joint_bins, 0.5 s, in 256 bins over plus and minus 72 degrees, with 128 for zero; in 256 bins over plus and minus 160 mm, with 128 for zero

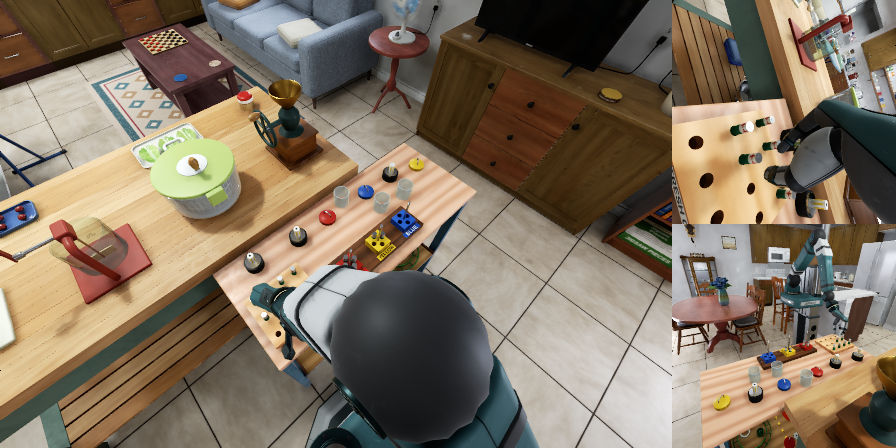R joints -95 35 126 -23 -30, 22 506 88, 29 18 -94, -48 88 2, 12, tips 15 28 124, 15 66 125, 6 44 74. Torso joints 726. Base. Head 50 57. Camera -15 227 805, 35 42 -84, 77 -64 0

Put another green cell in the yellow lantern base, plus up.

127 138 126 120 127 31 128 128 128 128 128 128 128 128 128 128 128 128 128 128 128
